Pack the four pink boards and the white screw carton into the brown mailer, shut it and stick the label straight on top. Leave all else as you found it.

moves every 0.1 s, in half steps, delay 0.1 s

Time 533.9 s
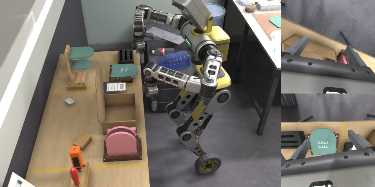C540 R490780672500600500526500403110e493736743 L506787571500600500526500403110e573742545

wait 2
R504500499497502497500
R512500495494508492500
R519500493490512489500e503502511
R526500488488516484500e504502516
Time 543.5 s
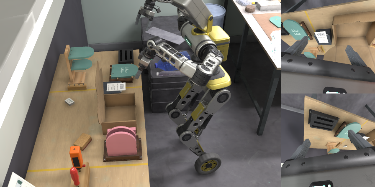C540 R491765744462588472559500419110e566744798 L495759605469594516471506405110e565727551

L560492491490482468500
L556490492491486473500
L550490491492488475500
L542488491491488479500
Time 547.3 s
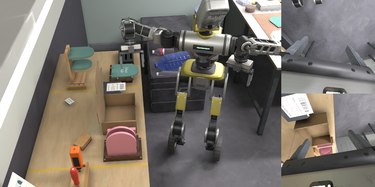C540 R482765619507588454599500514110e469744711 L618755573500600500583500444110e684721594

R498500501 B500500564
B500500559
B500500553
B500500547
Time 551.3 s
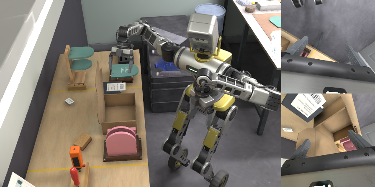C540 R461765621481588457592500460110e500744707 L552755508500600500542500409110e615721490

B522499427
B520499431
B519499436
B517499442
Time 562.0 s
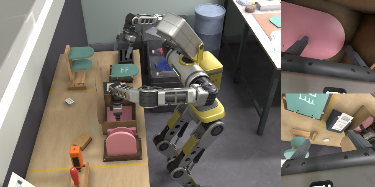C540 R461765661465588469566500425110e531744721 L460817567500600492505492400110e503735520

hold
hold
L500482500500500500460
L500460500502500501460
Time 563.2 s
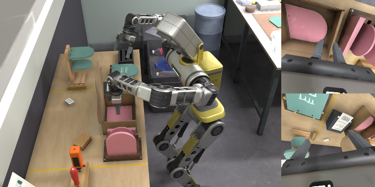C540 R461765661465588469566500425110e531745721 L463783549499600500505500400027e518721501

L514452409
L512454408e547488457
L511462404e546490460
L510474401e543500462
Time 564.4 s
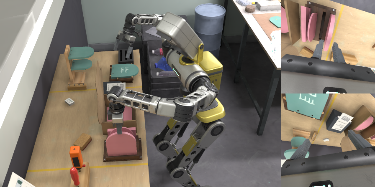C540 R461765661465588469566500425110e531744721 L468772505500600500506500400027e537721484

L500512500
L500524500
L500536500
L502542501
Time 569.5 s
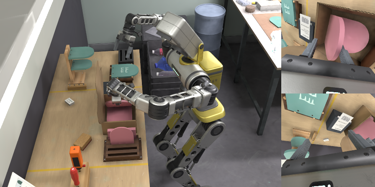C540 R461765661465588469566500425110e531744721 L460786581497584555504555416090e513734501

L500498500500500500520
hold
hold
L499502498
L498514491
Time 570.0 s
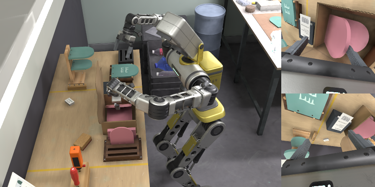C540 R461765661465588469566500425110e531744721 L460786581497584555504555416110e513734501

L498526483
L500540477
L502548476
L502554478498500499500
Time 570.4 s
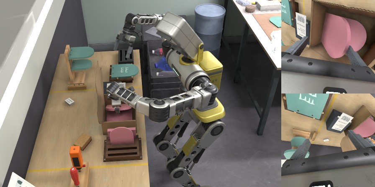C540 R461765661465588469566500425110e531744721 L459791577497584554505555416110e514737499

L501554480494500498500e499518498
L499552487484500500500e490494516
L500546494473500499500
L501544498467500499500
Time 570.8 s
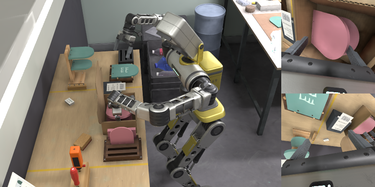C540 R461765661465588469566500425110e531744721 L460803573497587550505550413110e513740498

L501546498465500499500
L501538496465500499500
L499526496465500499500
L499510496465500499500
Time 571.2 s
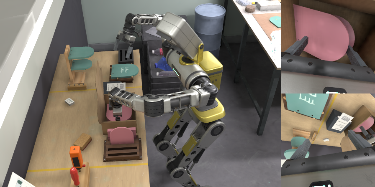C540 R461765661465588469566500425110e531744721 L460813572499597523505523403110e507735511

L499500496465500499500
L501496496465500499500
L501496496468500498500e488478561
L501502496480500499500
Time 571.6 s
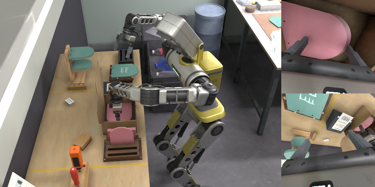C540 R461765661465588469566500425110e531744721 L460813571500600498505498400110e503730524

L501510496
L500510494498500499500
L501506490
L500506485
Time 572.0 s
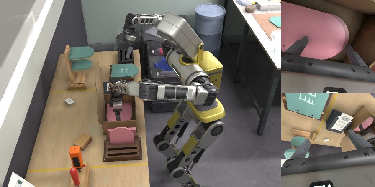C540 R461765661465588469566500425110e531744721 L460814571500600492505492400110e503730525

L501506482
L502506484
L503504488498500499500
L502500492
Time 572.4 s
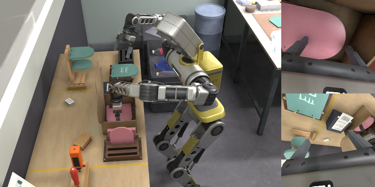C540 R461765661465588469566500425110e531744721 L460814568500600492505492400110e503730523

L502494494
L501492498
hold
hold
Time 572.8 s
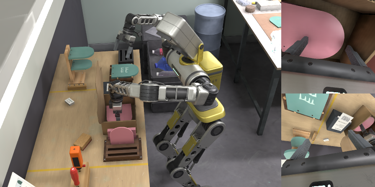C540 R461765661465588469566500425110e531744721 L460813567500600491505491401110e504729523

hold
L500484500500500500460
L501462498502500501460
L499434496508500500460e518466480
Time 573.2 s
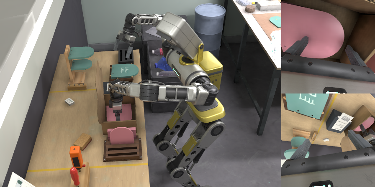C540 R461765661465588469566500425110e531744721 L460811567500600491505491401080e505727522

L501416488513500499460
L505418464510500501471
L510432439508500500500
L513452419
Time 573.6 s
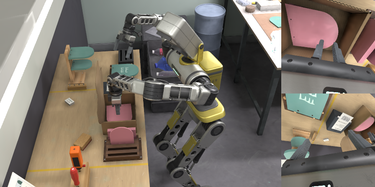C540 R461765661465588469566500425110e531744721 L461794562500600499505499400026e512720512

L514466409e546484436
L514474402e547488440
L514474402e548492443
L516476403e549496447
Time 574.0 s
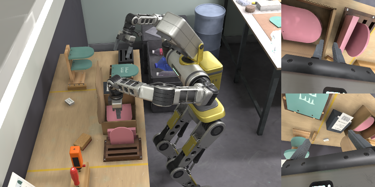C540 R461765661465588469566500425110e531744721 L464787545500600500505500400026e519718501

L514476409500498500500e547498455
L510480430
L507486452
L504494476
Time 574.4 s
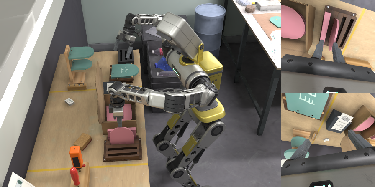C540 R461765661465588469566500425110e531745721 L467782525500600501506501400026e530718490

L502498492498500499500
hold
hold
L498512501
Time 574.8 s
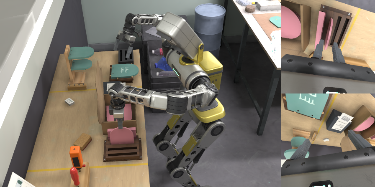C540 R461765661465588469566500425110e531745721 L467781523500600500506500400026e531718490

L498524499
L500538500
L500544500
L500538500
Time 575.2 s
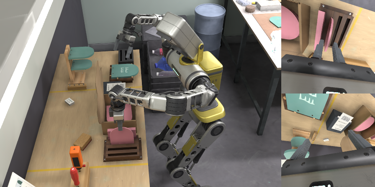C540 R461765661465588469566500425110e530745721 L467787523500600500506500400026e529721489

L500530500
L500516500
hold
hold
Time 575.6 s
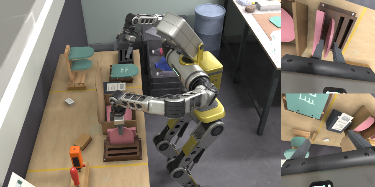C540 R461765661465588469566500425110e530745721 L467793523500600500506500400026e529722489

L500500500500500500474
hold
hold
hold
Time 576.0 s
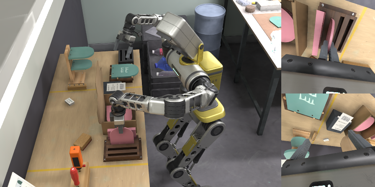C540 R461765661465588469566500425110e531745721 L467793523500600500506500400005e529722489

L500496500
L500484500
L500466500e505482505
L500446500e509474506
L500428500e510470509
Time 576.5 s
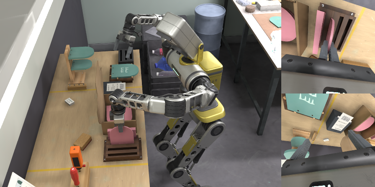C540 R461765661465588469566500425110e531744721 L467788523500600500506500400005e530719489

L500416500e511468511
L500410500e511468513
L499426502e507474512
L499452502
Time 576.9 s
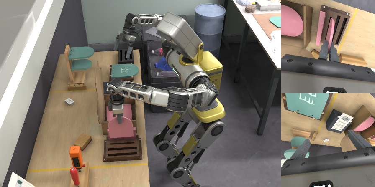C540 R461765661465588469566500425110e531744721 L467770523500600500506500400005e532713492

L500478500
hold
hold
L500500500
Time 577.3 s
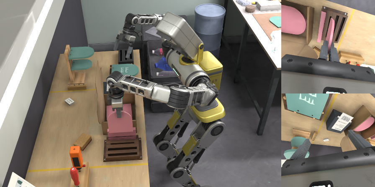C540 R461765661465588469566500425110e531744721 L467765523500600500506500400005e532712492

L499500502502500501500
L498502516508500500500
L493506533518500501500
L490510551529500501500
L489510563535500501500
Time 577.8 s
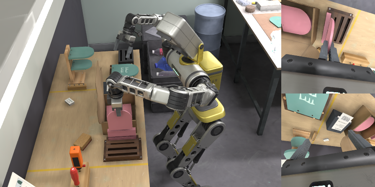C540 R461765661465588469566500425110e531744721 L466767530499599513506513401005e531715491

L490514570537500502500e489524493
L489518574537502502500
L489526580536502504500
L487534586536500504500
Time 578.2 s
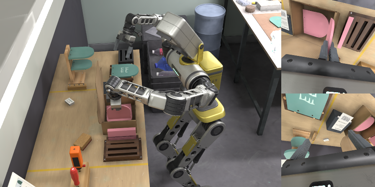C540 R461765661465588469566500425110e531744721 L463771546498592538505538408005e528721490

L488544590537500502500e475544500
L490554592533500501500
L492560593529500501500
L493562589527500501500
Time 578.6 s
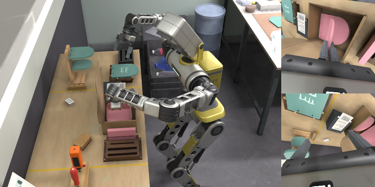C540 R461765661465588469566500425110e531744721 L461780563497582558505558418005e523729491

L492558575522500502500
L495554559516500502500e477540517
L496542536
L499530518504500501540
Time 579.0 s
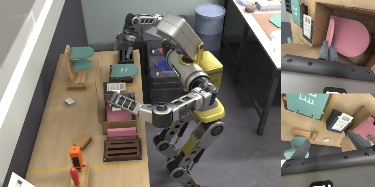C540 R461765661465588469566500425110e531744721 L460793578497572569504569428005e516741495

L499516504502500501540
L500506500500500500540
L500500500500500500540
L502500501500500500540
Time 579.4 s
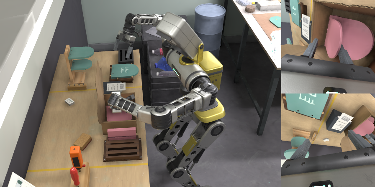C540 R461765661465588469566500425110e531744721 L459795579496572569503570428086e516742495

L501500498500500500524
hold
hold
L500502500
L500512494498500499500
